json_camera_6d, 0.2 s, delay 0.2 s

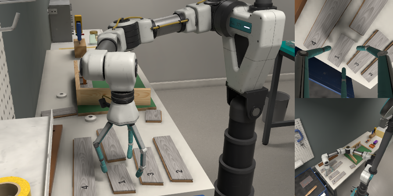R -65 191 990, -1 92 40, 95 -11 28, 95, tips 0 -54 200, 46 27 200, -47 27 200. Base. Camera 614, 1 -92 -40
{"arm": {"position": [-0.065, 0.191, 0.990], "rotation": [-0.302, -0.380, 0.875, 0.953, -0.113, 0.280], "gripper": 0.095, "thumb": [0.000, -0.054, 0.200], "index": [0.046, 0.027, 0.200], "middle": [-0.047, 0.027, 0.200]}, "base": [0.000, 0.000, 0.000]}

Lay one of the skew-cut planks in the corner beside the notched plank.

{"arm": {"position": [-0.066, 0.195, 0.992], "rotation": [-0.301, -0.379, 0.875, 0.954, -0.110, 0.281], "gripper": 0.095, "thumb": [0.000, -0.054, 0.200], "index": [0.046, 0.027, 0.200], "middle": [-0.047, 0.027, 0.200]}, "base": [0.000, 0.000, 0.000]}
